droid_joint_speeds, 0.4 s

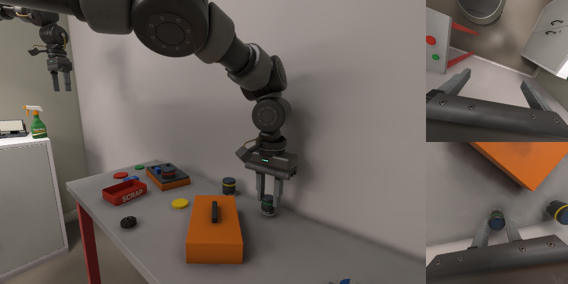R joints 87 50 -118 48 -61 18 102, 563 -613 44, 6 -1 -100, 15 99 0, 32. L joints 129 39 -117 113 -78 27 160, 478 289 316, 0 0 -100, 0 100 0, 110. Torso joints 690. Base. Camera 107 -760 289, 80 55 -22, 57 -82 1

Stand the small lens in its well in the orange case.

[0.42, 0.10, -0.05, 0.75, -0.19, -0.20, -0.06, 0.76, 0.00, 0.00, 0.00, -0.01, 0.00, 0.00, -0.01, 0.00, -0.001, 0.000, 0.000, 0.000]
